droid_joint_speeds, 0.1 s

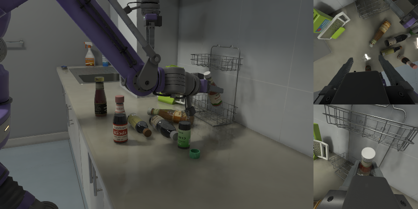R joints -15 49 132 69 24 -85, 689 124 118, 75 61 -26, 65 -74 15, 38. L joints 8 14 96 1 82 -8, 477 243 234, 0 0 -100, 0 -100 0, 80. Torso joints 272. Camera 364 -688 303, 14 95 -27, 99 -15 1

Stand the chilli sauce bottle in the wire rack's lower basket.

[0.01, 0.06, -0.29, -0.99, 0.22, 1.10, 0.64, 0.00, 0.00, 0.00, 0.00, 0.00, 0.00, 0.00, 0.000]
